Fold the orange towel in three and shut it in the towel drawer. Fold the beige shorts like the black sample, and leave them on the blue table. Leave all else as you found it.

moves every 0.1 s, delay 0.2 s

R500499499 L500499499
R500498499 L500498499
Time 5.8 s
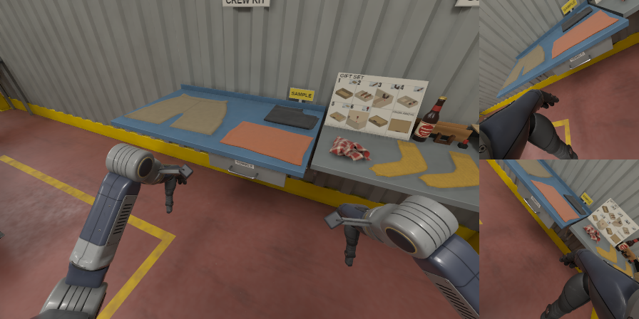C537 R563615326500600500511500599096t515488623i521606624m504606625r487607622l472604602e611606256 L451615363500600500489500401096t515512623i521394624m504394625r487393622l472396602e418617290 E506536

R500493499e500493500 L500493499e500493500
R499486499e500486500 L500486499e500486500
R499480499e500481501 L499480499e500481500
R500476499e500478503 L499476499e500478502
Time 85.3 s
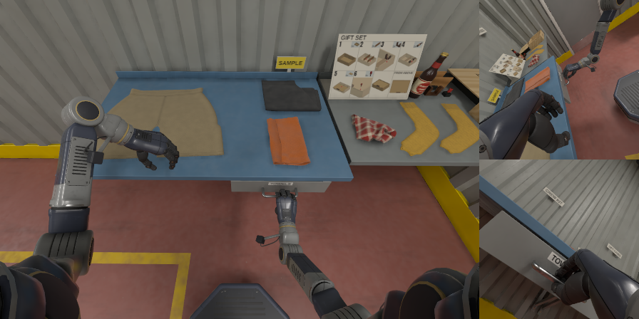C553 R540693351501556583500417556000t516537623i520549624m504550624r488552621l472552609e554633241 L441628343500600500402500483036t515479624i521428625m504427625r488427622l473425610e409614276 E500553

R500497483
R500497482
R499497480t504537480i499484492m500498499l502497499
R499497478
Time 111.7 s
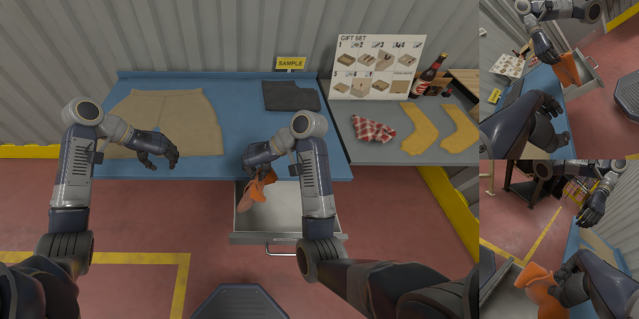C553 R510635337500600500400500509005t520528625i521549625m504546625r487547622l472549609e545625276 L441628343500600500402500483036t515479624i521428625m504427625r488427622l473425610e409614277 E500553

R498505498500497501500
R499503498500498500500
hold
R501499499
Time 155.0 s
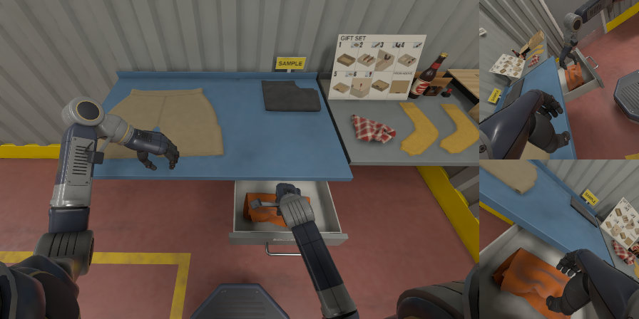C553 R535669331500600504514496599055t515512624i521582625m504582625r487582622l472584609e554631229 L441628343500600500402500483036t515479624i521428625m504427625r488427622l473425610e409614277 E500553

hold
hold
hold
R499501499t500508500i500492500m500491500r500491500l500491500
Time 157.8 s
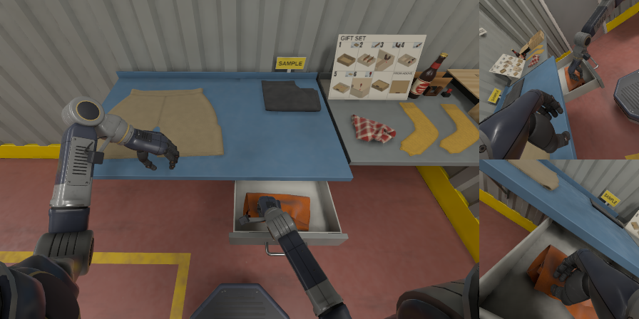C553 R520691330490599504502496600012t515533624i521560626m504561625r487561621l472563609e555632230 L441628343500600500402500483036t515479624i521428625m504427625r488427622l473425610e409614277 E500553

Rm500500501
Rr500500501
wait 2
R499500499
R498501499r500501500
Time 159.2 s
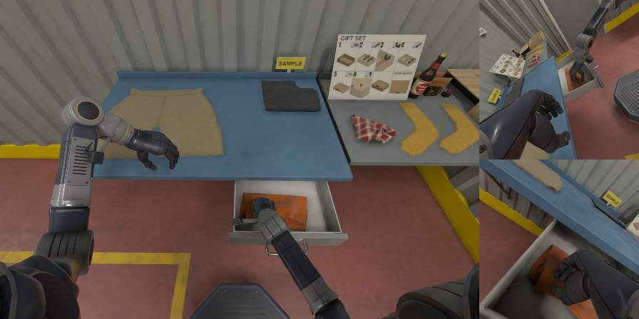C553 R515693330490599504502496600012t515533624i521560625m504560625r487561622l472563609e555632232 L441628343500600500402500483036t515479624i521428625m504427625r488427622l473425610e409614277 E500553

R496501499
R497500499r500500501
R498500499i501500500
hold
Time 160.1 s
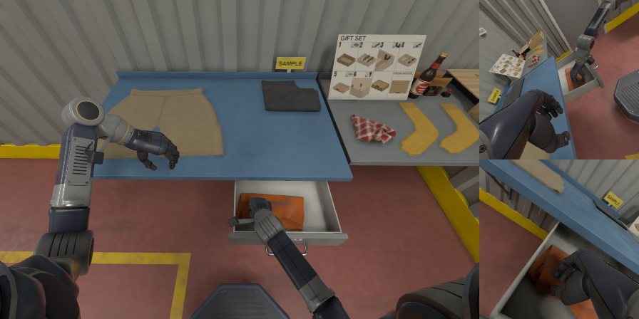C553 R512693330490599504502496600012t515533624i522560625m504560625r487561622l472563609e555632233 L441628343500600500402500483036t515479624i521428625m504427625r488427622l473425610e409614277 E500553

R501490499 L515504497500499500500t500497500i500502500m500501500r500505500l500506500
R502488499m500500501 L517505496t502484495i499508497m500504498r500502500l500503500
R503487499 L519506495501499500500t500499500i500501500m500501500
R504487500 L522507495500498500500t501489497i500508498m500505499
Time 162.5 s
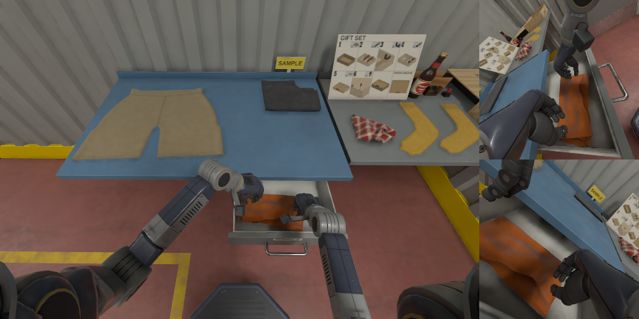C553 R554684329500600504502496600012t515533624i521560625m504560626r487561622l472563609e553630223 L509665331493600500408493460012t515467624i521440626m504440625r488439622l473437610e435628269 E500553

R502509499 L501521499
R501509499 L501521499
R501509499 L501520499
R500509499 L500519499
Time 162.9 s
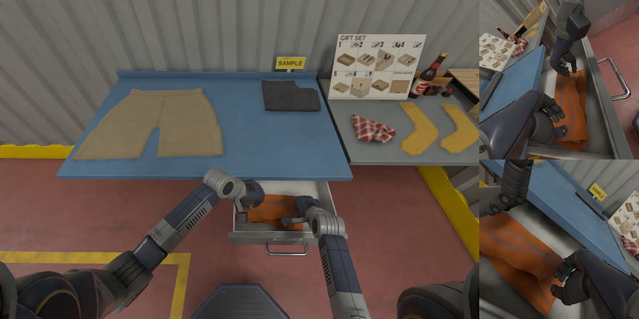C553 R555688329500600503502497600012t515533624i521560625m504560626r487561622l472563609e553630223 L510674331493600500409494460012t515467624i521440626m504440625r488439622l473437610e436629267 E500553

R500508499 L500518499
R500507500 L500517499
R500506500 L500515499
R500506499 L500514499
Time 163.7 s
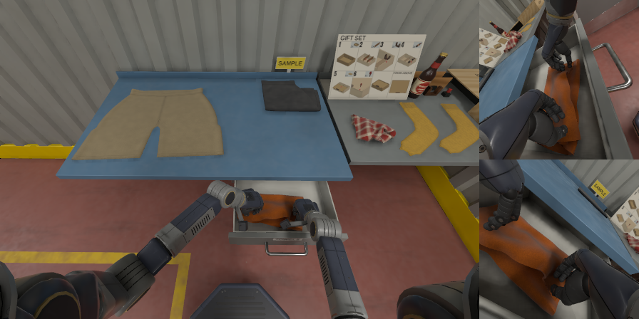C553 R555694329500600504502496600012t515533624i521560625m504560625r487561622l472563609e553630224 L510689331493600500409494460012t515467624i521440626m504440625r488439622l473437610e437629266 E500553

L500506500
Ri501500500 L500503499500500501500
hold
Lm500499500
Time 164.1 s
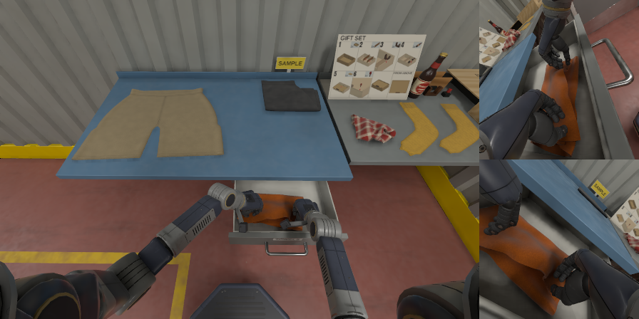C553 R555694329500600504502496600012t515533624i521560625m504560625r487561622l472563609e553630224 L510693331493600500409494460011t515467624i521440625m504440625r488439622l473437610e438629266 E500553

Li500499500
L499501499
R501501499
R502501499i499500500 L500502499
R504501499 L500502499
R506501499 L499502499
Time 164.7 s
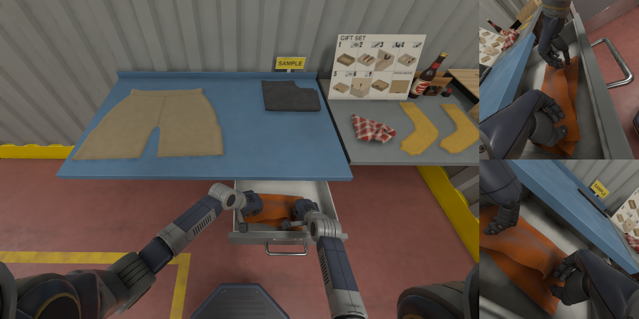C553 R556694329500600504502496600012t515533624i522560625m504560625r487561622l472563609e553630225 L510693331493600500409493460012t515467624i521440625m504440625r488439622l473437610e438629267 E500553

R507501499m500501499 Lt501500500
R508501498t499499499 Lm500499501
R509501498
R509501499t498499500m500501501
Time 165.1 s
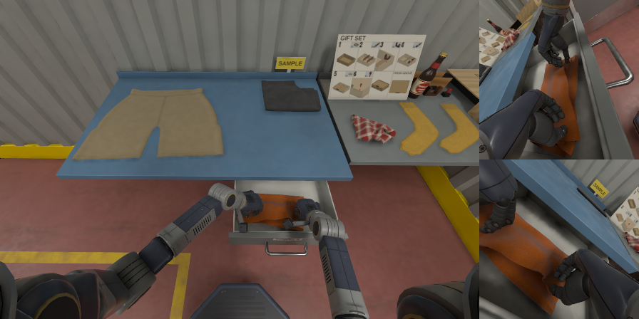C553 R558694329500600504502496600012t516534624i521560625m504560625r487561622l472563609e552630225 L510693331493600500409494460012t515467624i521440625m504440625r488439622l473437610e438629267 E500553

R509501499m500502501r500497500l500497500
R508500499t500505499i500497499m500500501r500495500l500495500
R507500499t501511497i500494498m500498499
R506500499t501512496i500493498m500497499 Li501499500
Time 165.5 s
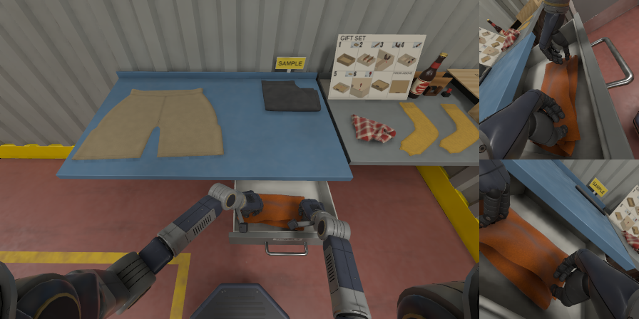C553 R561694329500600504502496600012t515534624i521560625m504561625r487560622l472562609e552631225 L510693331493600500409494460012t515467624i521440625m504440625r488439622l473437610e438629267 E500553

R504500500t500507498i500496499r500498500l501499500 Lm499499500
R503500500t500501500i500499500l500499500
Rt499497501i500501500 Li500499501
Rt500496502i500501501r500499500l500498500
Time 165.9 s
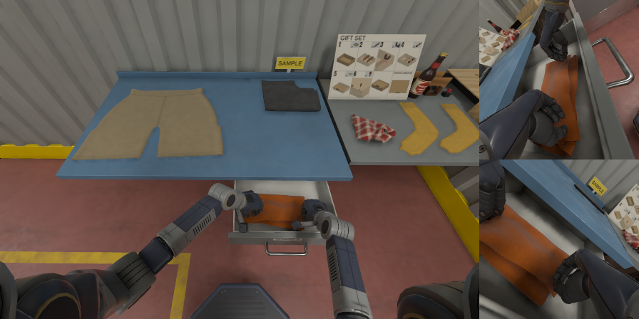C553 R564694329500600504502496600000t516543621i521555624m504559624r487556622l472558609e552631226 L510693331493600500409494460012t515467624i522440625m504440625r488439622l473437610e438629267 E500553

Rt500496502m500501501
Rt500496502i500502501
Ri500501501m500500501r500499500l500499500 Lm501499500
Rr500498500l500499500
Li499498500
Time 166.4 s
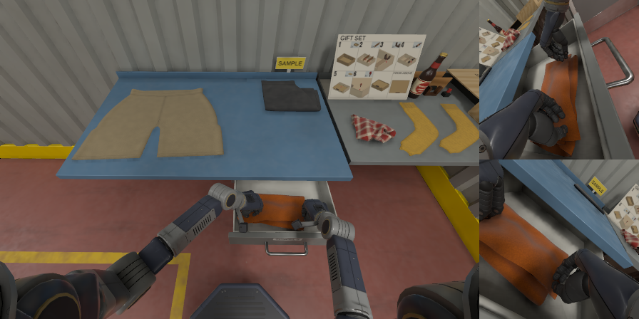C553 R564694329500600504502496600003t516539623i521555624m504559625r487554622l472556609e551631226 L510693331493600500409494460012t515467624i521440626m503440625r488439622l473437610e438629267 E500553

R499500500m500499500l500499500 Lm500499501
Rr500499500l500499500 Lt500500499
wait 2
Lt500501500m500501500r500503500l500503500
R500499499 L500501499m500499500r500502500l500502500
R500498499 L500500499t500502500i500498500m500498500r500499500l500499500
R500496499 L500499499t500503501i501496500m500497500r500495500l500495500
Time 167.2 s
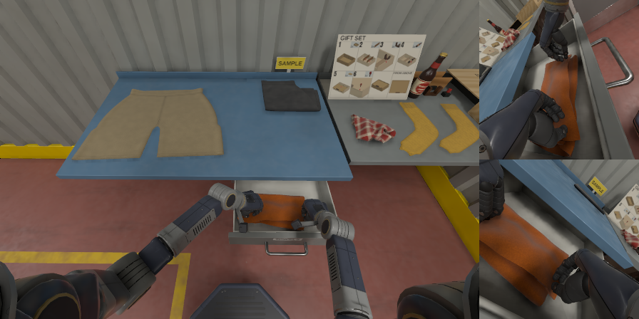C553 R564694329500600504502496600003t516538624i521555625m504558625r487552622l472554609e552631226 L510693331493600500409494460012t515467624i520440625m504439625r488439622l472438610e438629267 E500553

R500494500 L500497499t500503501m500497500r500495500l500495500
R500493499l500499500 L500494499t500503501m500497500
R500492499 L500491499i500497501m500497500
R500490499t499495500i500505500m500502500r500509500l500506500 L500489499i500497501m500499500
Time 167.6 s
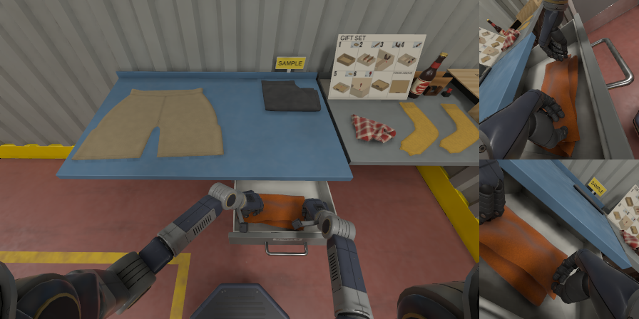C553 R564693329500600504502496600004t516538624i521556625m504558625r487552622l472554609e552631225 L510692331493600500409493460017t515469624i521438625m504438625r488437622l472435610e438629267 E500553

R499488499r500508500l500508500 L500486499i500499501e496499502
R499487499r500507500 L499484499e496498502
R500485499i500501500l500504500 L499481499i500501500
R500483499501500500500 L499476499500499499500
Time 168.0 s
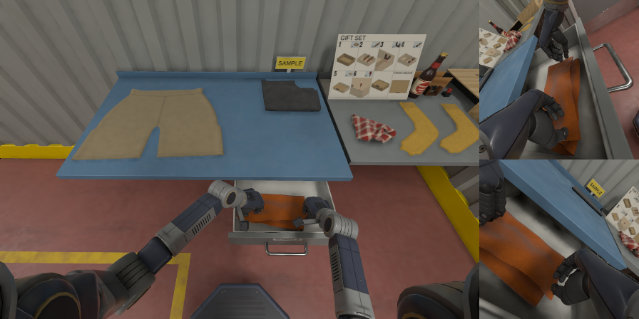C553 R564689329500600504502496600010t515534624i521559625m504560625r487558622l472558609e551630225 L510688331493600500409493460021t515471625i521434626m504435625r488436622l472434610e437629266 E500553

R500482497502500500500 L497471499500498498500
R499479496503500500500 L495466499500498497500
R498476493503500500500 L492461500500498496500
R497475491504500500500 L489460500500497497500
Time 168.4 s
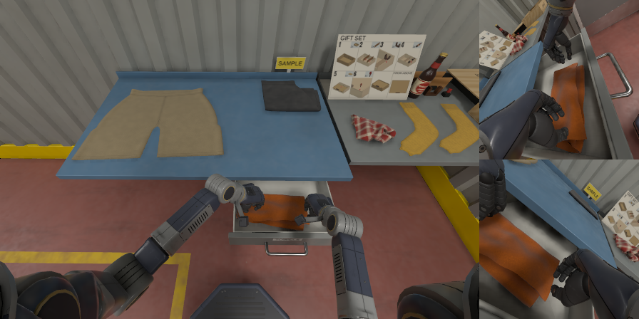C553 R564682328500600505502495600013t515533624i521560625m504560625r487561622l472562609e551630223 L510678331494600500409495458020t515471625i521435626m504435625r488436622l472434610e436629265 E500553

R496475489504500500500 L486464499500497498500
R496476488504500500500 L482468499500497498500
R496480487504500500500 L477471499499497499500
R495484486505500500500 L471474498499497500500
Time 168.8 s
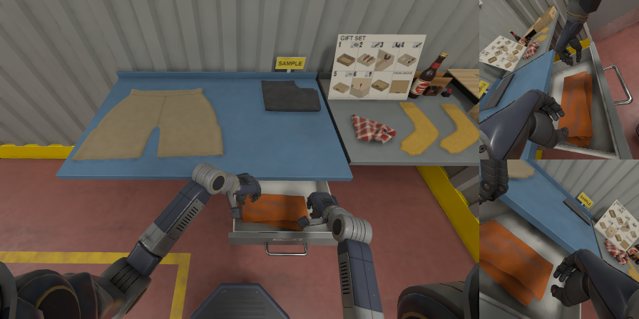C553 R563671325500599511502489599013t515533624i521560625m504560625r487561622l472562609e552628217 L506661331499600501411499455020t515471625i521435626m504436625r488436622l472434610e435630264 E500553

R494486484507500500500 L465476498500496500500
R493488482507500500500 L461479498500497500500
R493490481507500500500 L458481498500497501500e492500495
R493492481507500500500 L458483498e492499496
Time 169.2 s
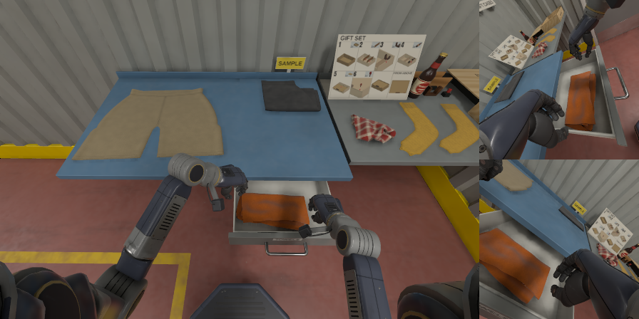C553 R561663319501598519502481598013t515533624i521560625m504560625r487561622l472562609e552623207 L493649331500600500414500450020t515471625i521435626m504436625r488435622l472434610e434630260 E500553

R493494482506500500500 L460486498499498500500e494499496
R494495483505500500500 L463489498499498500500
R494496484504500500500 L466491498500498501500
R495497487504500500500 L472492499500498501500
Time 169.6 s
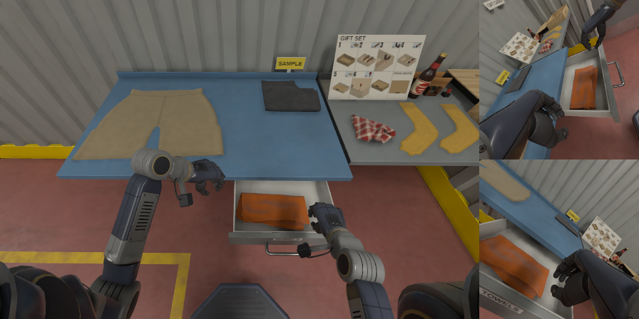C553 R558660312501596529502471596013t515533624i521560625m504560625r487561622l472562609e552615195 L475642331500600500415501447020t515471625i521435626m504436625r488435622l472434610e432631257 E500553

R496498489503500500500 L477494499
R497499492 L485496499
L494499499
L499500499
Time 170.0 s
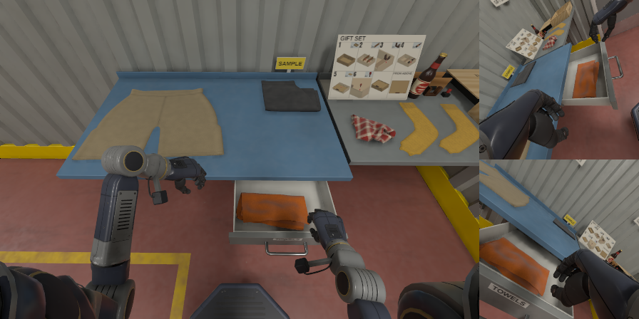C553 R556658307501594534502466594013t515533624i521560625m504560625r487561622l472562609e552608188 L463639330500600500417500444020t515471625i521435626m504436625r488435622l472434610e430630257 E500553

hold
hold
R499501495502500500500t500504500i500496500m500496500r500496500l501496500 L500499499
R497501491503500500500
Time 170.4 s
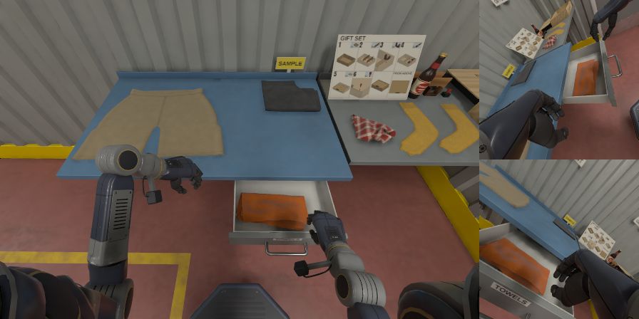C553 R555658306501594534502466594013t515533624i521560625m504560625r487561622l472562609e551607187 L461638330500600500417500444020t515471625i521435626m504436625r488435622l472434610e430630256 E500553

R495503488503499500500
R495504486504500500500t501506498i500497499m500498499
R493506483506500500500t500501500i500499500m500499500
R492507482506500500500t501503499i500498499m500499499
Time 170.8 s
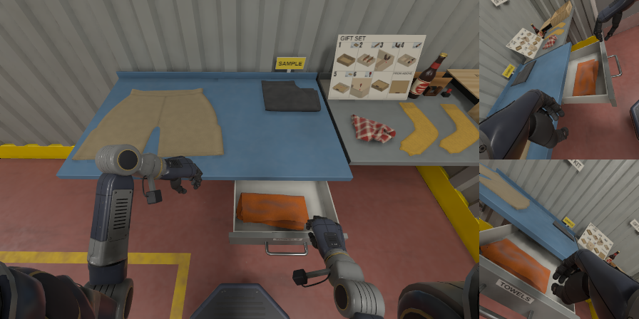C553 R554659303501593538502462593005t515537624i521557625m504556625r487557622l473559609e552603185 L461638330500600500417500445020t515471625i521435626m504436625r488435622l472434610e430630257 E500553

R491510481506500500500t501508497i500495498m500497499
R491512480507500500500t500499501i500501500m500501500
R490514480508500500500t500500501i500500501m500500501
R490516481509500500500
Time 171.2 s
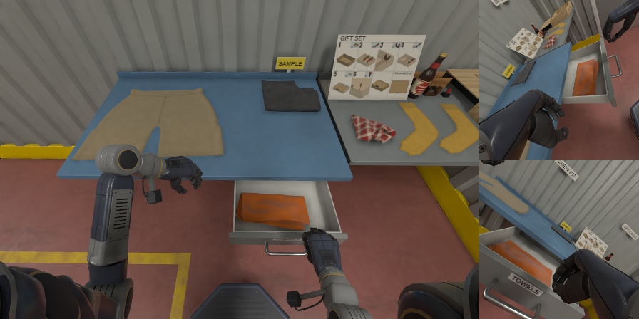C553 R550663295501589546502454589000t516542622i521553624m504554624r487557622l473558609e553596180 L461638330500600500417500444020t515471625i521435626m504436625r488435622l472434610e430630257 E500553

R490518484509500500500t500497501i500501501m500501501
R489520486509500500500m500501500
R488523488509500500500
R489527489509500500500i500501500
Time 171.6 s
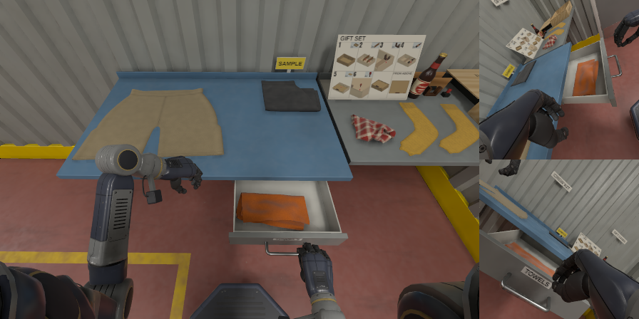C553 R545670288501582558502442582001t515539624i521555625m504556625r487557622l473558609e554594179 L461638330500600500417500444020t515471625i521435626m504436625r488435622l472434610e430630257 E500553

R489530491508499500500
R490531493508499500500
R493529495507500500500
R495526496506500500500
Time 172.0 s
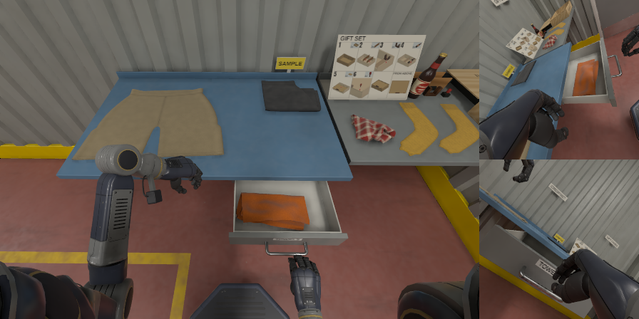C553 R540682284501573568501432573004t515537624i521556626m504556625r487557622l473558609e554601183 L461638330500600500417500444020t515471625i521435626m504436625r488435622l472434610e430630257 E500553

R497521499
R498517502501500500500
R499514503
R499512504
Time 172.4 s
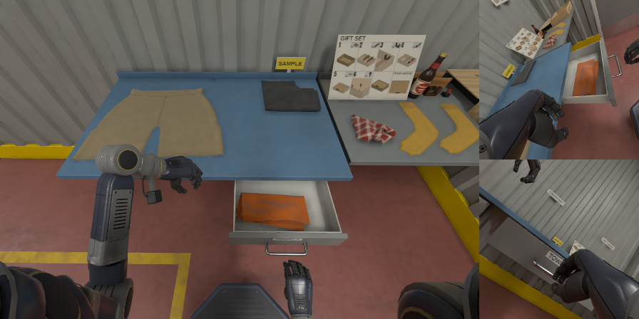C553 R538692283501568573501427568004t515537624i521556626m504556625r487557622l473558609e552611191 L461638330500600500417500444020t515471625i521435626m504436625r488435622l472434610e430630257 E500553

R500509504
R500506503
R500503501
hold
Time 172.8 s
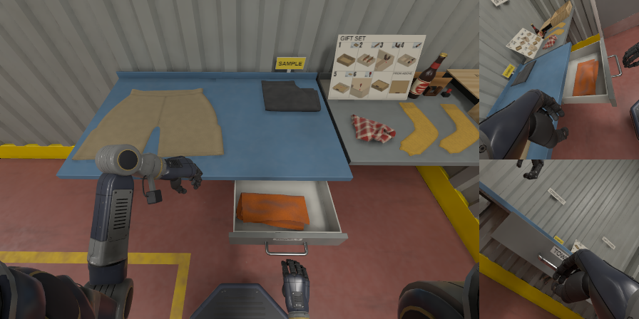C553 R538697285501568574501426568004t515537624i521556626m504556625r487557622l473558609e552615196 L461638330500600500417500444020t515471625i521435626m504436625r488435622l472434610e430630257 E500553

hold
R501500502
R501500505
R500500507
R500500508
